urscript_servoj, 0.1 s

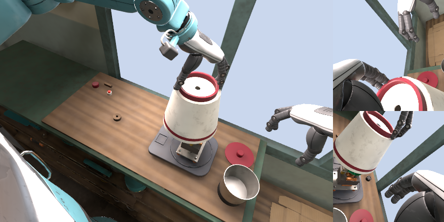R joints 98 64 -73 88 109 -76 -32, 525 -320 295, 0 -1 -100, 55 84 0, 77, tips 15 1 125, 24 93 125, 7 93 126. L joints 119 8 -92 85 86 -65 44, 511 -88 338, 0 0 -100, -79 62 0, 94, tips 14 10 124, 22 -99 126, 4 -99 125. Torso joints 297. Base. Camera 165 -236 657, 53 37 -76, 63 -78 7
servoj([1.7184, 1.1109, -1.2742, 1.5398, 1.8965, -1.3241, -0.5512]) # right
rq_move(51) # right
set_thumb([0.015, 0.001, 0.125]) # right
set_index([0.024, 0.093, 0.125]) # right
set_middle([0.007, 0.093, 0.126]) # right
servoj([2.0822, 0.1381, -1.6019, 1.4796, 1.5062, -1.1300, 0.7676]) # left
rq_move(5) # left
set_thumb([0.014, 0.010, 0.124]) # left
set_index([0.022, -0.099, 0.126]) # left
set_middle([0.004, -0.099, 0.125]) # left
set_torso([0.297])
set_base([0.000, 0.000, 0.0000])

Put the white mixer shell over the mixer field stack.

servoj([1.7187, 1.1112, -1.2738, 1.5419, 1.8968, -1.3237, -0.5493]) # right
servoj([2.0014, 0.0608, -1.6446, 1.4196, 1.4198, -1.0654, 0.8020]) # left
rq_move(45) # left
set_thumb([0.015, -0.025, 0.127]) # left
set_index([0.021, -0.078, 0.128]) # left
set_middle([0.004, -0.086, 0.125]) # left
